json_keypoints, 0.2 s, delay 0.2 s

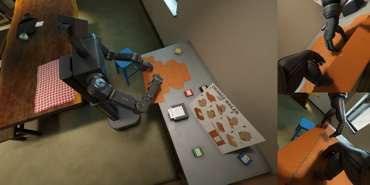R 481 -44 14, 0 0 -100, 19 98 0, 48, tips 11 8 104, 17 70 105, 3 69 105, -10 71 102, -23 73 92. L 451 74 48, 8 -3 -100, -91 39 -9, 46, tips 13 -12 104, 18 -70 105, 3 -71 105, -10 -71 102, -24 -73 92. Base. Camera 305 -661 1119, -1 45 -89, 95 -27 -14
{"right": {"points": [480.9, -44.3, 134.4, 474.8, -77.6, 14.3, 488.0, -10.5, 14.5], "thumb": [11.1, 8.3, 104.0], "index": [17.0, 69.5, 104.8], "middle": [3.2, 69.0, 104.7], "ring": [-10.4, 70.9, 102.2], "little": [-22.6, 72.8, 92.1]}, "left": {"points": [441.1, 77.6, 167.8, 420.6, 86.6, 45.4, 481.0, 60.5, 51.2], "thumb": [12.6, -11.8, 104.2], "index": [17.6, -70.3, 105.3], "middle": [3.4, -70.5, 105.3], "ring": [-10.4, -70.9, 102.2], "little": [-23.5, -72.8, 92.1]}, "base": [0.0, 0.0, 0.000]}

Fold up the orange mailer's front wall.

{"right": {"points": [481.0, -45.3, 126.1, 474.2, -78.6, 6.1, 487.4, -12.0, 6.1], "thumb": [12.2, 9.4, 104.2], "index": [17.2, 70.3, 104.9], "middle": [3.2, 69.9, 105.6], "ring": [-10.5, 71.4, 102.2], "little": [-23.1, 73.4, 91.7]}, "left": {"points": [402.3, 83.9, 180.0, 387.2, 90.8, 56.6, 447.7, 64.6, 65.6], "thumb": [13.3, -10.9, 105.1], "index": [17.6, -70.4, 105.4], "middle": [3.4, -70.2, 105.3], "ring": [-10.5, -71.4, 102.2], "little": [-23.1, -73.3, 91.7]}, "base": [0.1, 0.0, 0.000]}
